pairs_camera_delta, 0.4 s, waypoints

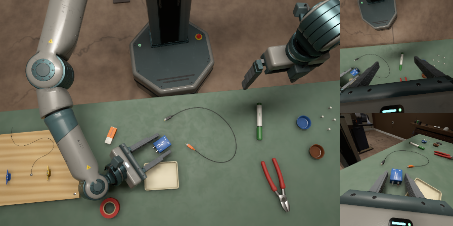R -30 111 821, 71 -37 60, 59 78 -21, 60. L 282 -91 674, 1 25 97, 99 -15 3, 128. Camera 1692, -1 -25 -97

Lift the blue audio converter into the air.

R: position x=+0 y=+0 z=+0 grip=-31 | L: position x=-1 y=+0 z=+0 rotation rx=-0.1 ry=+0.0 rz=+0.0
